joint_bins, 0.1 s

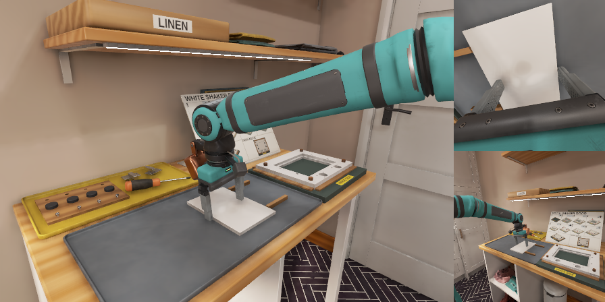R joints -40 -4 113 -8 73 9, 488 319 24, 7 -11 -99, -55 82 -13, 100. Base. Camera -92 430 352, 94 -18 -30, -19 -98 1

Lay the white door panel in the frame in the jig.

128 128 128 128 128 128 232 128 128 128
